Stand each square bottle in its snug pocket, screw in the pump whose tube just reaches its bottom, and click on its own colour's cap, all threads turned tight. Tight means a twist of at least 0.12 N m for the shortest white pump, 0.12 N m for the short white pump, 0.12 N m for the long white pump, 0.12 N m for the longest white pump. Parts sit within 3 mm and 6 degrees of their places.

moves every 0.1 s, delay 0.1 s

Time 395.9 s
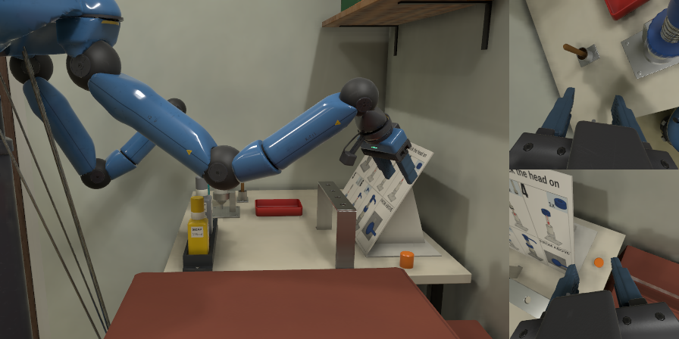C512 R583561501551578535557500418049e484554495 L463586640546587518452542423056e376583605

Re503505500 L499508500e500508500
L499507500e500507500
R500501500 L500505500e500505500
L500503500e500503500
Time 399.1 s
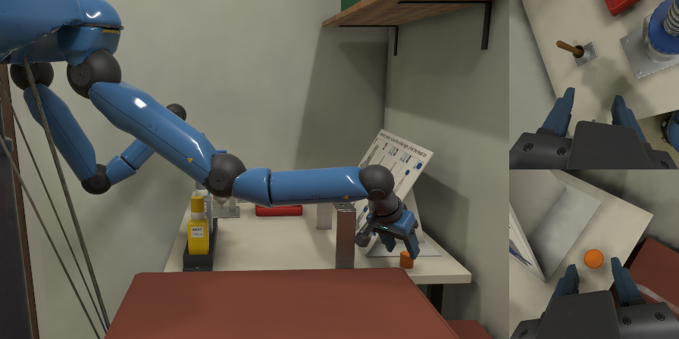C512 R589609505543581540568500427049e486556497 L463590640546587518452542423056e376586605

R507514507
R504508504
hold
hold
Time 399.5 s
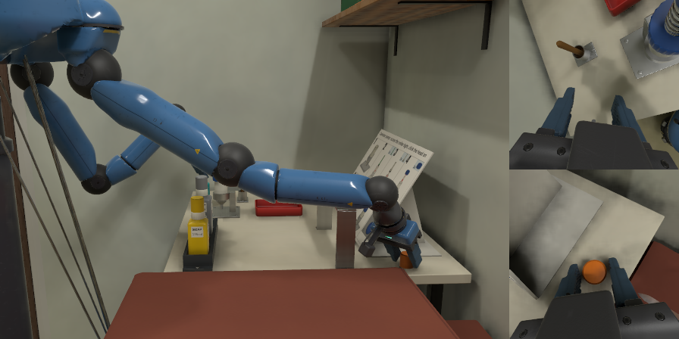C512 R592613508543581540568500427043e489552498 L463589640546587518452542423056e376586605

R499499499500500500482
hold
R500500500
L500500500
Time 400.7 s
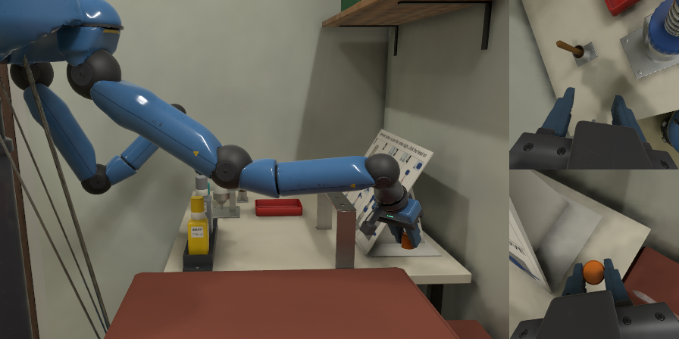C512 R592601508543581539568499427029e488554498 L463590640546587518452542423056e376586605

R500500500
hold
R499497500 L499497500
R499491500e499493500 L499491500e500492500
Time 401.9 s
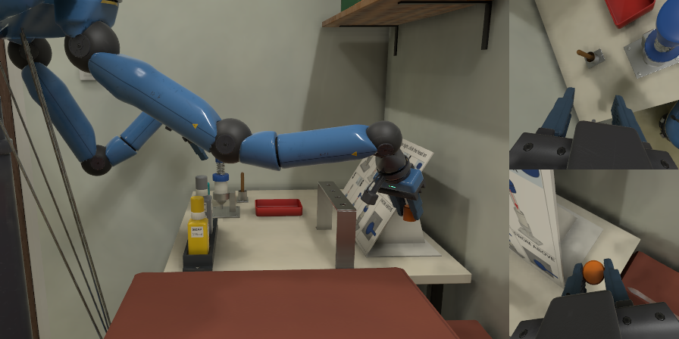C512 R592582508543581540568500427029e488537498 L463571640546587518452542423056e377569606

R500480500e500481500 L499480500e500481500
R500481500e500481500 L499481500e500481500
R500481500e500481500 L500481500e500481500
R500481500e500481500 L500482500e499481500
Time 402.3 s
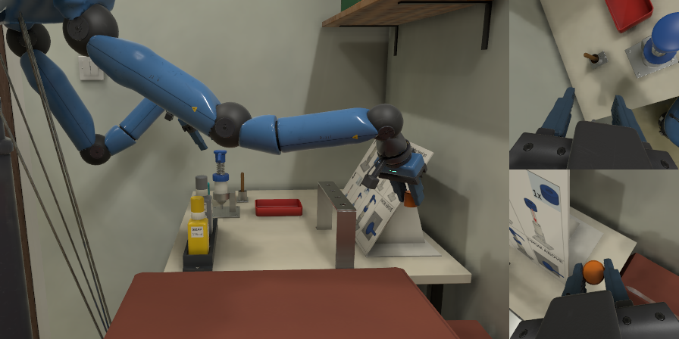C512 R592575508543581540568500427029e488531498 L463563640546587518452542423056e377563606

R500481500e500481500 L500481500e499481500
R499481500e499481500 L500481500e499481500
R499480500e499481500 L500480500e500480500
R500479500e500480500 L499480500e500480500
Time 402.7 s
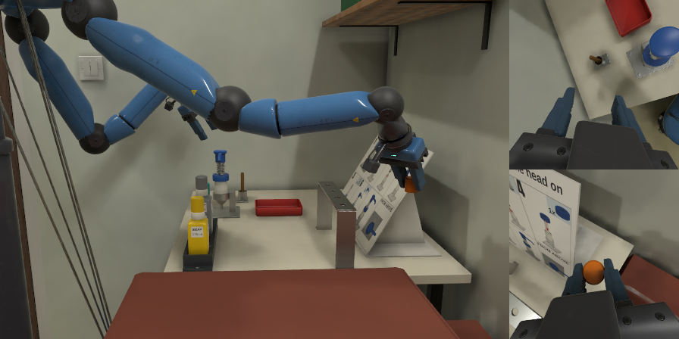C512 R592565508543581540568500427029e488520498 L463554640546587518452542423056e377552606

R500480500e500480500 L499480500e500481500
R500481500e500481500 L500481500e500481500
R500484500e499481500 L500484500e498482499
R500488500e499482500 L500488500e496483498
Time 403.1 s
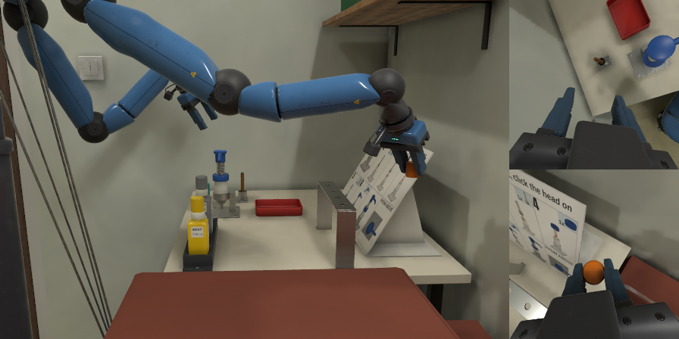C512 R592558508543581540568500427029e488513498 L463546640546587518452542423056e377545606

hold
hold
L500499500
hold
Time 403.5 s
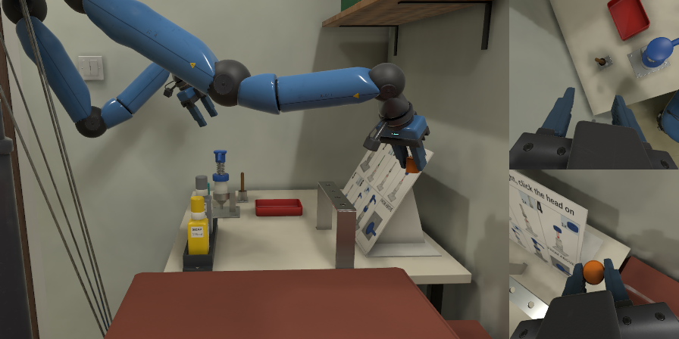C512 R592556508543581540568500427029e488509498 L463544640546587518452542423056e376541605

hold
R491493512500502500500
R481487526501505500500
R475485535500505500500
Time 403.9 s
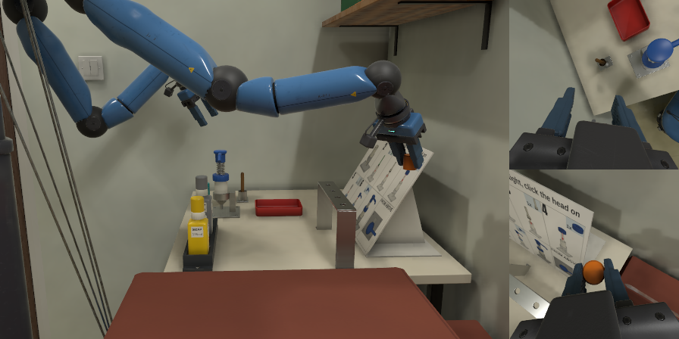C512 R589554511544581539567500425029e486511499 L463544640546587518452542423056e376541605

R472483540500505500500
R471483542500505500500
R470484541500505500500
R468484539501505500500
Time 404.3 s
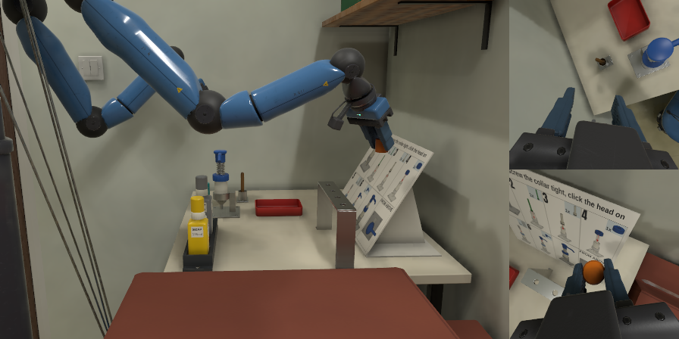C512 R575546531548581534559499419029e473527511 L463544640546587518452542423056e376541605

R466485537501505500500
R463487534500505500500
R460488532500505500500
R456490529500505501500
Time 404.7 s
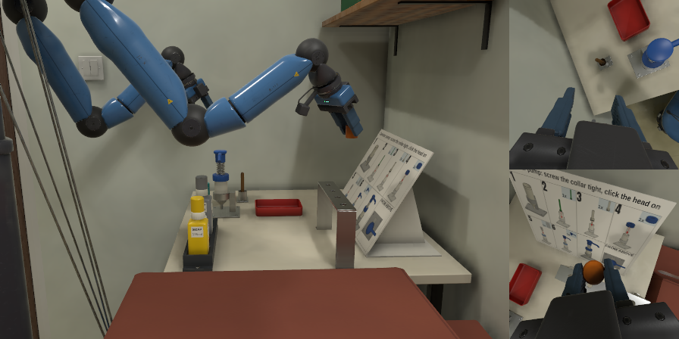C512 R561541544550581531553499415029e465533516 L463544640546587518452542423056e376541605

R454492525500505501500
R452495520501505500500
R450498515501505500500
R449501509500505500500
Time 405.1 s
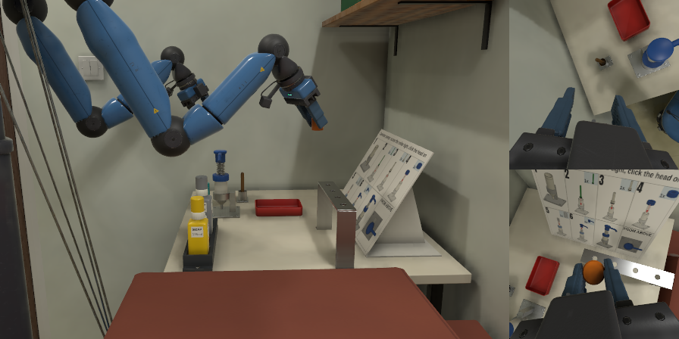C512 R540538554553580527546500411029e452540521 L463544640546587518452542423056e376541605

R448504505500505501500
R448510501500505501500
R450515496500505500500
R452519491500505500500
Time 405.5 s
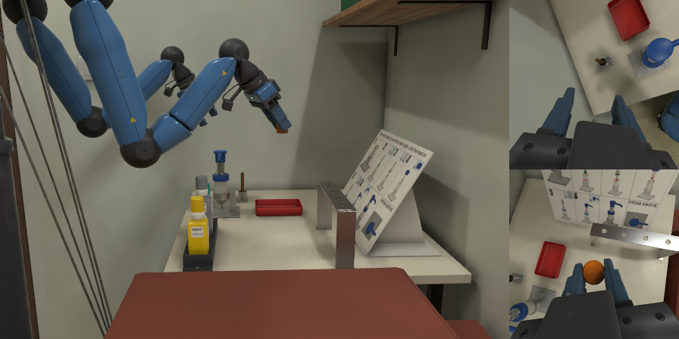C512 R515542555555580523538500408029e428548518 L463544640546587518452542423056e376541605

R454522487500505501500
R457525483500505500500
R459528480500505500500
R462530479500505500500
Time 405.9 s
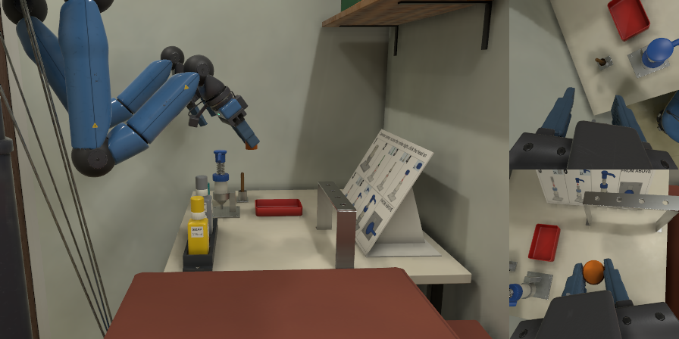C512 R495553548556581518531500405029e403549506 L463544640546587518452542423056e376541605

R464531477500505500500
R465531477500505500500
R465531476500505500500
R467531477500505500500
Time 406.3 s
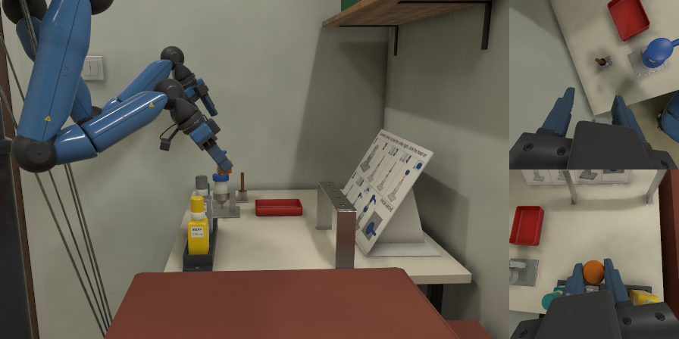C512 R481565539558581514524500403029e384543495 L463544640546587518452542423056e376541605

R469529478500506500500
R474523482500506500500
R481517487500504500500
R490509493500502500500
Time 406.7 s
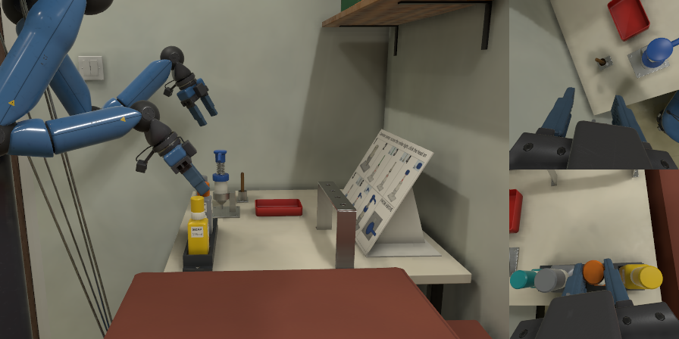C512 R468577530559580509515500401029e367531481 L463544640546587518452542423056e376541605

hold
L500500500
hold
R500501500
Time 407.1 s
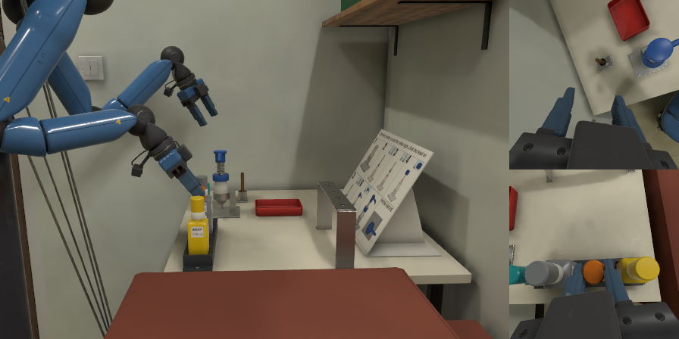C512 R467578529559580509515500401029e366530480 L463544640546587518452542423056e376541605

R501509501500501500500
R501517501500501501492
R501518501
R500516500
